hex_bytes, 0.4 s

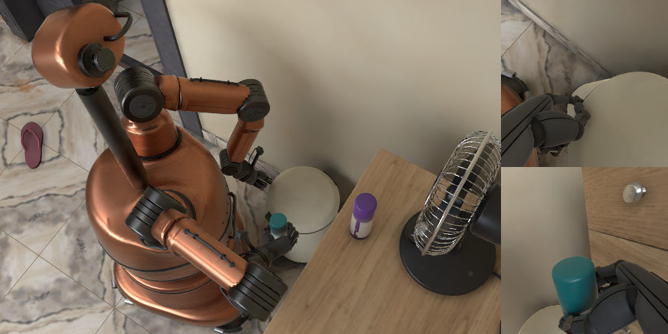R -44 1573 614, -4 57 82, 100 0 5, 41, tips 13 13 105, 18 65 105, 4 67 105, -10 66 102. L -69 1901 891, 80 45 -38, 26 -85 -46, 0, tips 27 -66 79, 24 -95 101, 4 -33 54, -8 -32 49. Camera 2291, -7 89 45, 100 8 0

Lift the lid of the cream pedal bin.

8107D8A639A755D6E1ADB8008008008008008008008008008008008008A098973970B852866FFF800800800800800800800800800800800800
